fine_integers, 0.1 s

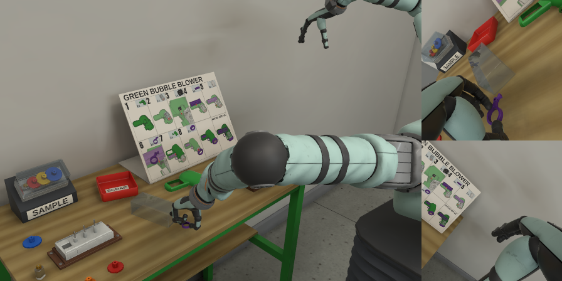R 552 -70 430, 0 0 -100, 100 0 0, 81, tips 13 -10 103, 18 89 104, 3 90 105. L 447 474 26, 0 0 -100, -89 -45 0, 10, tips 14 -23 90, 15 -54 91, 5 -37 59. Base. Camera -264 932 674, 72 -54 -43, -59 -81 2
55182,-7037,43038,22193,22205,10,8060,1266,-1038,10329,1779,8900,10427,341,8963,10528,44732,47394,2609,-26742,16446,28,967,1407,-2324,9006,1456,-5441,9142,525,-3661,5863,0,0,0

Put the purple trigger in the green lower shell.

55241,-6997,42998,22200,22211,15,8060,1258,-1031,10331,1784,8896,10429,337,8961,10529,44818,47413,2922,-26758,16451,38,703,1402,-2492,8950,1456,-5141,9042,523,-3658,5768,4,-11,-1
